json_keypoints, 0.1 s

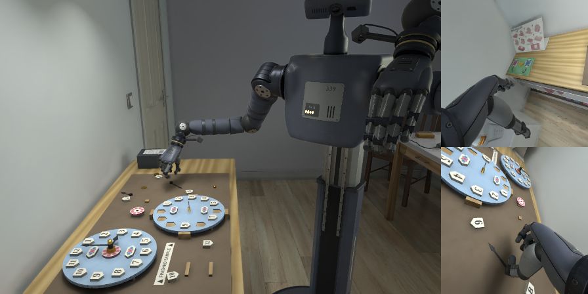R 229 -616 63, 2 -8 -100, 97 23 0, 19, tips 17 24 106, 17 71 108, 7 44 74, -10 40 66, -21 39 59. L 475 268 456, 0 0 -100, -100 0 0, 96, tips 15 12 123, 21 -106 124, 4 -106 125, -12 -107 122, -28 -104 102. Base. Camera 1042 403 607, -71 -64 -30, -66 75 -2
{"right": {"points": [227.2, -606.3, 182.7, 210.1, -620.8, 63.2, 248.0, -611.9, 63.1], "thumb": [17.3, 23.5, 106.4], "index": [16.7, 71.1, 108.1], "middle": [6.5, 43.8, 74.2], "ring": [-10.0, 40.3, 65.7], "little": [-21.1, 39.4, 59.2]}, "left": {"points": [475.3, 268.5, 575.9, 417.3, 268.3, 455.9, 533.3, 268.3, 456.0], "thumb": [15.1, 12.0, 123.1], "index": [21.1, -105.7, 124.2], "middle": [4.0, -106.2, 125.3], "ring": [-12.5, -106.9, 121.5], "little": [-28.1, -104.4, 102.2]}, "base": [0.0, 0.0, 0.000]}

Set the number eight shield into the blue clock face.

{"right": {"points": [221.7, -661.3, 176.6, 202.9, -670.8, 56.8, 241.4, -665.4, 56.7], "index": [16.4, 71.1, 108.1], "middle": [6.5, 43.8, 74.3], "ring": [-10.0, 40.3, 65.3], "little": [-21.5, 39.7, 59.1]}, "left": {"points": [475.5, 268.1, 575.8, 417.5, 268.1, 455.8, 533.5, 268.1, 455.8]}}
